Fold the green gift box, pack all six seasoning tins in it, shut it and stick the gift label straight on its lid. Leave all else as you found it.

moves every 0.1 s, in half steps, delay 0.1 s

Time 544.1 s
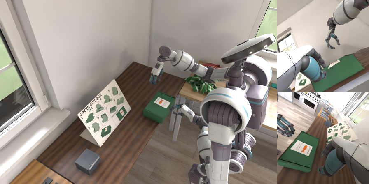C543 R543788591502600503434503425034t521531654i530586655m506585655e655782604 L575815535430557542549582471012t522459653i530427655m506426655e622815388

R472530458503488500500t500504499i500495499m500497500 L497538540
R473532456501488498500t500501500i500498500 L480518530
R473532456502488497500t500501500 L468506526
R473530456502488497500i500501500 L464502523
R475528460501488498500 L463500522m500500501
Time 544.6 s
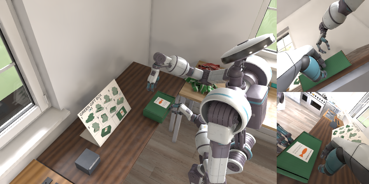C543 R535797579504600505443507418027t521534653i530581655m506582655e647785599 L574824545430557542549582471012t522458653i530426655m506426654e621819398

R479524466503490500500 L463500522
R487514480502494501500 L463500522
L463500522e476506522
L466500521e476506522
L471500518e481506518
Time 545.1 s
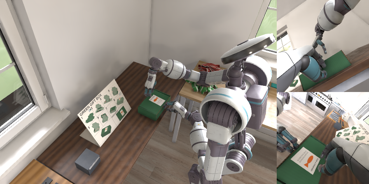C543 R531802572504600507449508414027t522535654i530581655m506582655e642786596 L563824551430557542549582470012t522458653i530426655m506426655e616821404

L481500511
Lm499499500
hold
hold
hold
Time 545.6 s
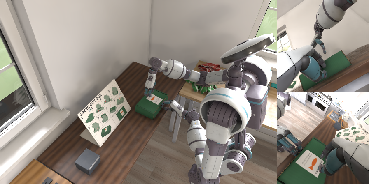C543 R531802572504600507449508414027t522535654i530581655m506582655e642786596 L559824554430558542549582470012t522458653i530426655m505426655e613821407

Lm501500500
hold
L501498498
hold
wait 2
R502518501498502499500
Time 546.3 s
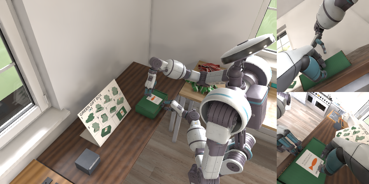C543 R531802572504600507449508414027t522535654i530581655m506582655e642786596 L559824553430558542549582470012t522458653i530426655m506426655e613821407

R503536502
R506544502500504500500
R506536502500504500500
R504522501
R502506501
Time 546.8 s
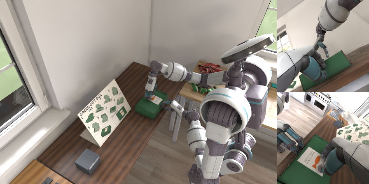C543 R532810573505600506447508416027t522535654i530581655m506582654e646789595 L560824553430558542549582470012t522458653i530426655m506426655e613821407

hold
hold
R502504501
R502506501
R502508501
R500510503
